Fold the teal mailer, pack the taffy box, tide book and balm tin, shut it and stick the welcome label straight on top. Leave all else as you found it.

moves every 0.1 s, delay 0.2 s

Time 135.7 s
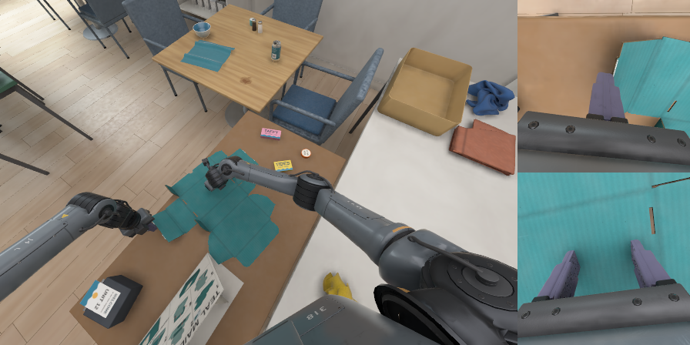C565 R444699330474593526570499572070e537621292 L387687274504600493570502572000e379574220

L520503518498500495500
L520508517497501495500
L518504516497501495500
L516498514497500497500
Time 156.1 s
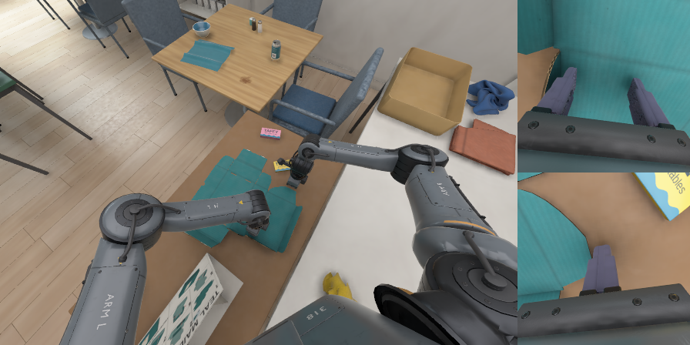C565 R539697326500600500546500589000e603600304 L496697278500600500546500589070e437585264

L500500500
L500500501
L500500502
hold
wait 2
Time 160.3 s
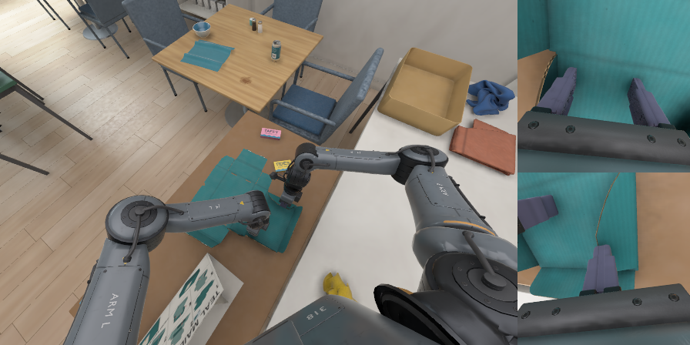C565 R525687299487596476544527586000e603601304 L496699278500600500546500589070e438587263

R501499499
hold
hold
hold
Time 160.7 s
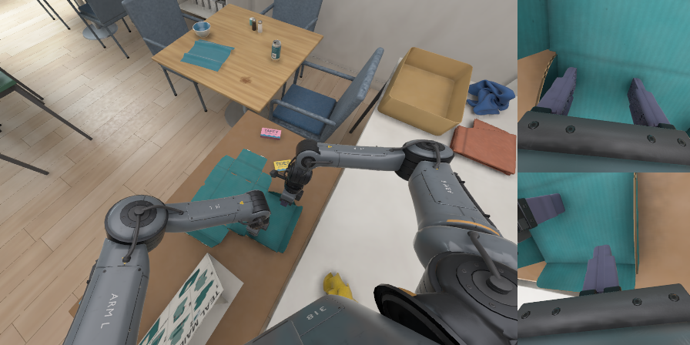C565 R525684299487596476544527586000e603597305 L496699278500600500546500589070e438587263

hold
hold
R501499500
R501489501501500499500e499491504
R500479505502500498500e497482509
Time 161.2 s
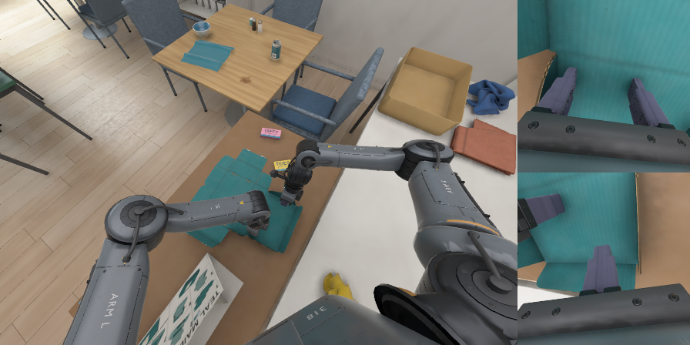C565 R525684299487596476544527586000e603597305 L496699278500600500546500589070e438587263

R495481521504500498500e488476515
R489489536505500497500e478475519
R486495545506500497500e473482517
R485499547506500497500e470485515
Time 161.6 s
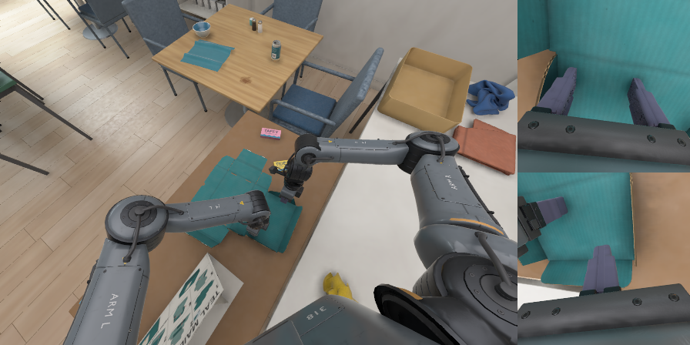C565 R524677303489597479544523587000e601590309 L496699278500600500546500589070e438587263

R486503547506500497500e469488513
R486506546506500497500
R487515543506500497500
R487524540507500497500
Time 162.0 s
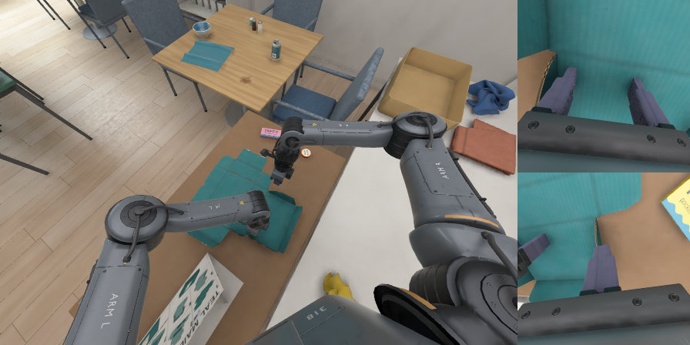C565 R517677323494599488545514588000e588583316 L496699278500600500546500589070e438587263

R490533533507500497500
R493538526506500497500
R497534515504500498500
R499525506
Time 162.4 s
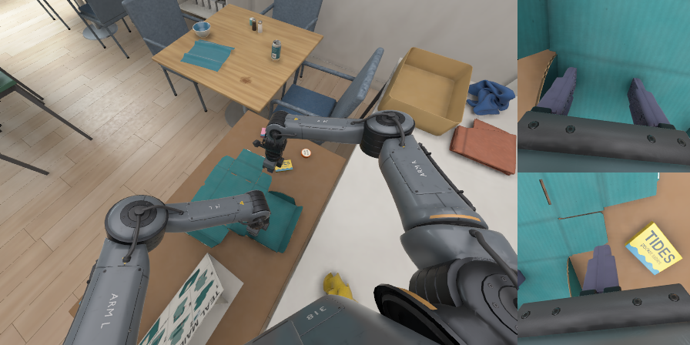C565 R511686341498600497546504589000e574586318 L496699278500600500546500589070e438587263

R501518501
R501513499
R501509499
R500506497
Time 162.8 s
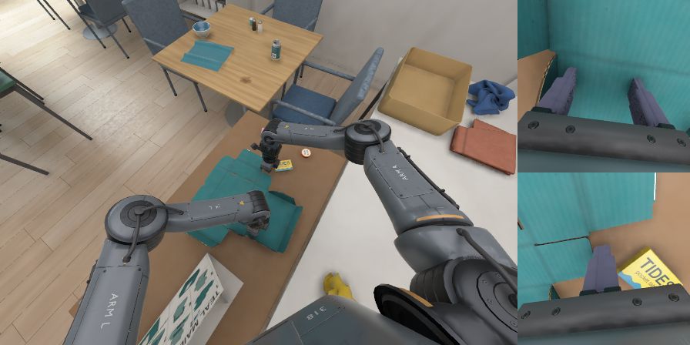C565 R510698345500600500546500589000e567592316 L496699278500600500546500589070e438587263

R497502493
R495501488
R496496490
R498489492
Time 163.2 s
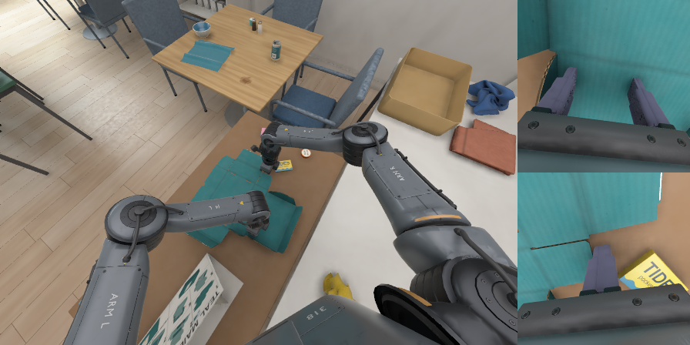C565 R510700344500600501546499589000e566593316 L496699278500600500546500589070e438587263

R497485490496499502500
R496484489493500503500
R496484487492500504500
R495485486492499504500
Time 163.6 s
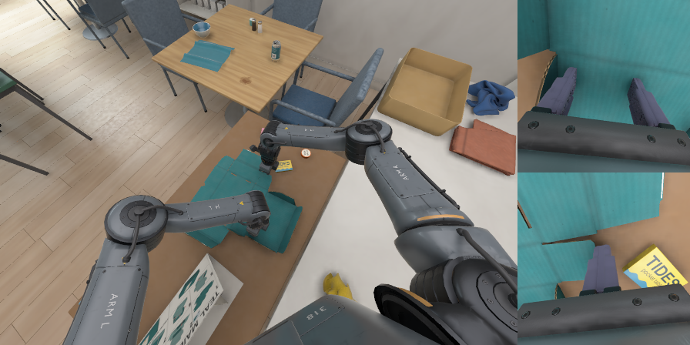C565 R509695343500600500546500589000e568591316 L496699278500600500546500589070e438587263

R494489485492499504500
R494492484492500503500
R493495483493500503500
R493497483493500503500
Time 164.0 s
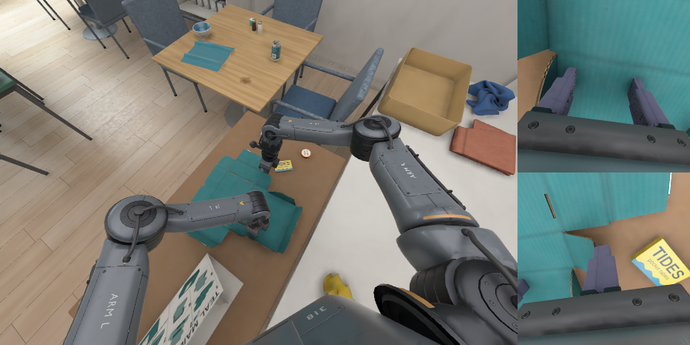C565 R507688340494599491545511588000e571589317 L496699278500600500546500589070e438587263

R494498485494500503500
R494499485495500503500
R493500484495500502500
R494500485496500502500
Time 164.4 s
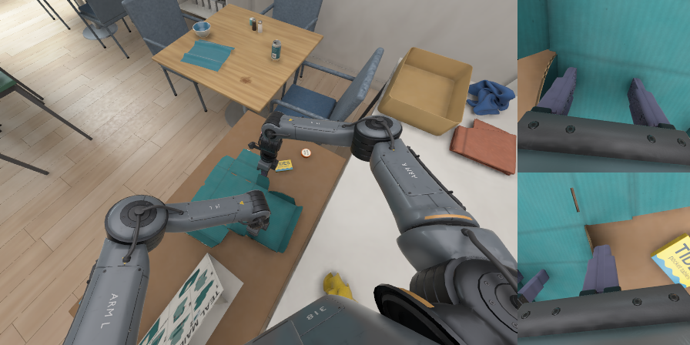C565 R504686333490598481545521587000e571589317 L496699278500600500546500589070e438587263

R493500486
R494502487
R494503487
R495503487
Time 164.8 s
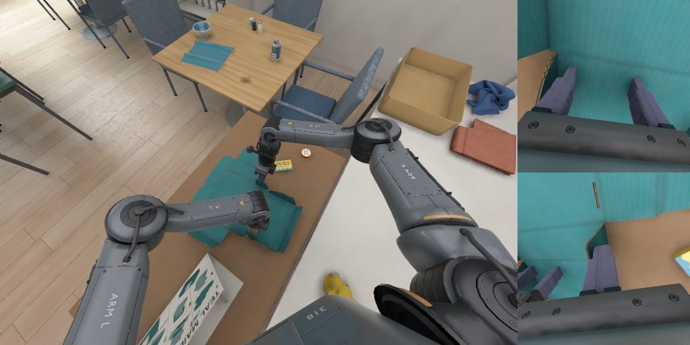C565 R501686327487596476544527585000e571591316 L496699278500600500546500589070e438587263

R495505487
R495507488
R495508489
R495510489
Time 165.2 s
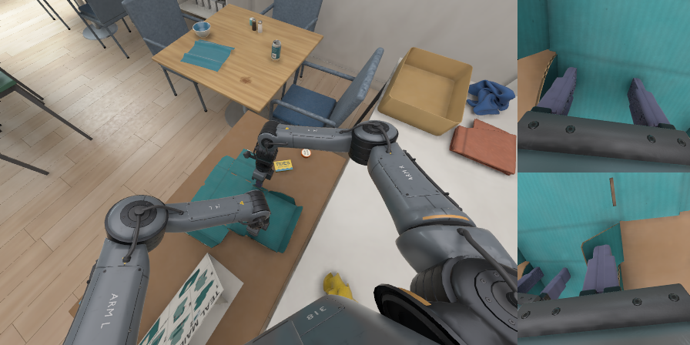C565 R498688321487596476544527586000e571593316 L496699278500600500546500589070e438587263

R495514489
R496518489
R497519492
R499516495
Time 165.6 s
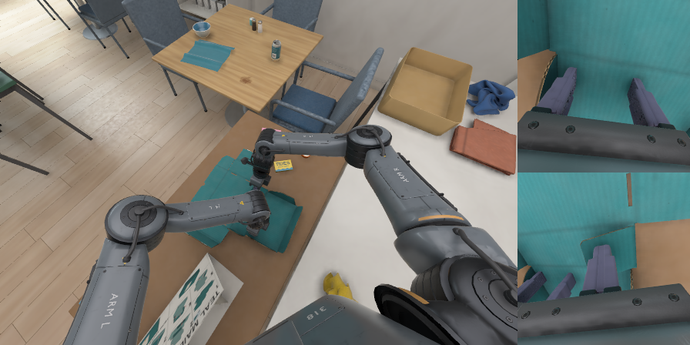C565 R495692316487596476544527586000e569596315 L496699278500600500546500589070e438587263

R500508498
R500503498
R500489498
R500472498
